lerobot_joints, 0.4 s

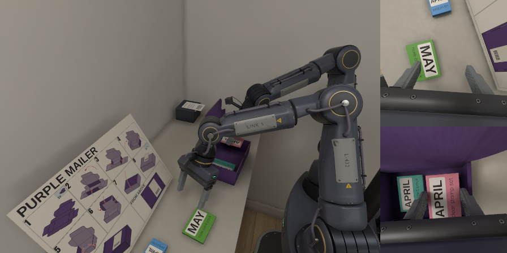R joints -22 18 10 105 -37 55 46, 454 -83 100, 35 1 -94, 3 -100 0, 59. L joints -65 50 -88 97 17 61 52, 467 258 91, 11 32 -94, 95 -31 0, 82. Torso joints 351. Base. Camera 261 641 628, 40 -74 -54, -88 -48 0
{"right_j1.pos": -22.0, "right_j2.pos": 17.6, "right_j3.pos": 9.6, "right_j4.pos": 105.2, "right_j5.pos": -37.1, "right_j6.pos": 54.9, "right_j7.pos": 46.5, "right_grip.pos": 54, "left_j1.pos": -64.8, "left_j2.pos": 50.4, "left_j3.pos": -88.1, "left_j4.pos": 97.3, "left_j5.pos": 16.9, "left_j6.pos": 61.0, "left_j7.pos": 51.7, "left_grip.pos": 74, "t1.pos": 351.4, "forward.pos": 0.0, "left.pos": 0.0, "turn_left.pos": 0.0}

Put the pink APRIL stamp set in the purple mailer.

{"right_j1.pos": -22.4, "right_j2.pos": 17.9, "right_j3.pos": 9.6, "right_j4.pos": 105.0, "right_j5.pos": -37.0, "right_j6.pos": 55.1, "right_j7.pos": 47.3, "right_grip.pos": 51, "left_j1.pos": -45.0, "left_j2.pos": 53.7, "left_j3.pos": -87.0, "left_j4.pos": 86.7, "left_j5.pos": 20.9, "left_j6.pos": 64.6, "left_j7.pos": 57.1, "left_grip.pos": 74, "t1.pos": 351.1, "forward.pos": 0.0, "left.pos": 0.0, "turn_left.pos": 0.0}
